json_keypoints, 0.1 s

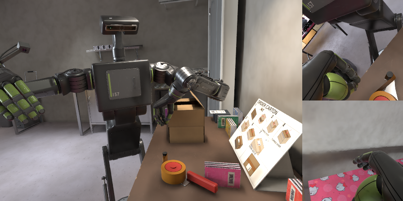R 503 -288 418, 10 46 -88, 92 28 26, 96, tips 15 -12 123, 21 106 124, 4 106 125, -13 107 122, -28 103 103. L 294 128 250, 0 1 -100, 75 66 0, 0, tips 13 -45 122, 22 -51 125, 4 -54 125, -12 -51 122, -28 -53 109. Base. Camera 985 -154 528, -93 30 -23, 32 94 -7
{"right": {"points": [490.8, -343.8, 524.1, 449.4, -304.7, 403.6, 556.6, -271.8, 433.2], "thumb": [15.1, -12.3, 122.8], "index": [21.5, 106.0, 123.9], "middle": [4.1, 106.4, 125.4], "ring": [-12.5, 106.7, 121.9], "little": [-28.0, 103.0, 103.0]}, "left": {"points": [294.3, 127.7, 370.0, 301.8, 135.0, 250.1, 286.7, 121.8, 250.0], "thumb": [12.8, -44.5, 122.4], "index": [22.3, -50.8, 125.5], "middle": [4.3, -53.7, 125.5], "ring": [-12.3, -51.0, 121.6], "little": [-27.9, -52.9, 109.2]}, "base": [0.0, 0.0, 0.000]}

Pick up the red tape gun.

{"right": {"points": [491.0, -343.6, 524.0, 449.5, -304.5, 403.5, 556.7, -271.7, 433.1], "thumb": [15.3, -12.1, 122.8], "index": [21.5, 106.5, 123.6], "middle": [4.1, 105.5, 125.4], "ring": [-12.3, 106.7, 122.1], "little": [-28.4, 104.2, 102.0]}, "left": {"points": [295.2, 128.1, 364.7, 302.8, 135.6, 244.7, 288.2, 121.9, 244.6], "thumb": [13.7, -44.1, 123.0], "index": [22.0, -49.3, 124.7], "middle": [3.5, -53.6, 125.5], "ring": [-12.4, -52.0, 122.1]}, "base": [-0.1, 0.0, 0.000]}
